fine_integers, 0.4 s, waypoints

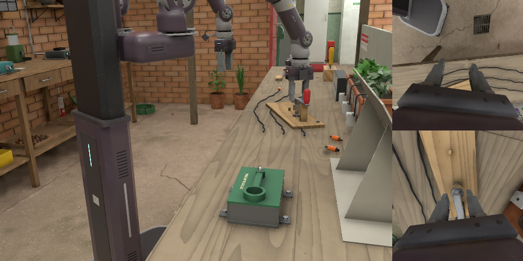R 525 -340 88, -1 1 -100, 80 -59 -1, 41. L 436 -33 191, 0 0 -100, 96 27 0, 56. Base. Camera -698 -1148 416, 62 72 -30, 75 -66 -4
52494,-34017,8751,-27935,-14112,102,4051,43552,-3253,19066,18954,25045,14,5630,0,0,0

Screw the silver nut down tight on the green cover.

52502,-34032,7609,-27957,-14128,64,4051,43561,-3261,19059,18953,25046,-1,5631,-8,-16,1
